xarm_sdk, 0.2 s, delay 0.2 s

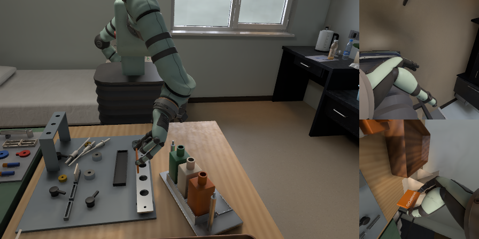R -23 -765 1093, -71 -6 -70, 6 -100 2, 31, tips 13 8 105, 13 67 105, 5 37 53. L 145 240 812, 82 -57 -10, -7 -27 96, 81, tips 13 10 103, 18 -89 104, 3 -90 105. Base. Camera -24 -1283 1469, 16 87 -47, 99 -16 4
right.set_servo_cartesian([-22.9, -764.6, 1092.5, 178.1, 45.3, 2.0])
right.set_gripper_position(331)
right.move_thumb(12.9, 8.4, 104.7)
right.move_index(12.6, 67.4, 105.3)
right.move_middle(5.4, 37.4, 52.8)
left.set_servo_cartesian([144.7, 239.9, 811.6, 95.8, -14.9, 53.8])
left.set_gripper_position(850)
left.move_thumb(12.7, 10.3, 103.3)
left.move_index(17.8, -89.0, 104.3)
left.move_middle(3.5, -89.5, 105.2)
base.move(0.0, 0.0, 0.0)

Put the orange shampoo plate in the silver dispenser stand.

right.set_servo_cartesian([75.6, -767.0, 1101.5, 174.3, 47.1, 4.0])
right.set_gripper_position(169)
right.move_thumb(13.7, 25.9, 102.5)
right.move_index(14.7, 49.5, 102.4)
right.move_middle(5.4, 36.9, 53.1)
left.set_servo_cartesian([145.0, 239.7, 811.5, 95.7, -14.9, 53.8])
